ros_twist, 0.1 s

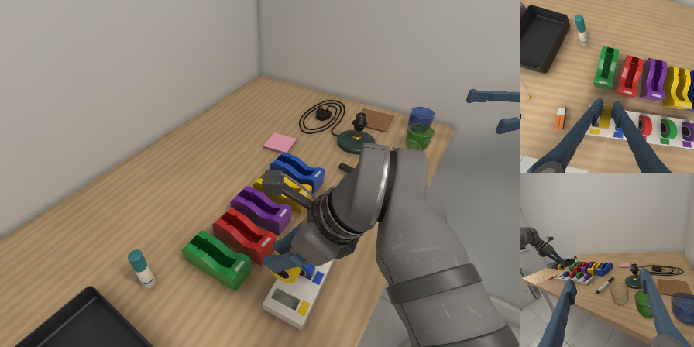R 427 8 181, 34 94 -7, 94 -34 -2, 124. L 254 571 116, 36 34 -87, 68 -73 0, 17. Camera -24 672 562, 72 -20 -66, -29 -96 -3

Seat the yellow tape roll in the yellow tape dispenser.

right_twist: {linear: {x: 0.000, y: 0.000, z: 0.000}, angular: {x: 0.00, y: 0.00, z: 0.00}}
right_gripper: {position: 0.124}
left_twist: {linear: {x: 0.210, y: -0.064, z: 0.011}, angular: {x: 0.19, y: -0.26, z: -0.07}}
left_gripper: {position: 0.008}
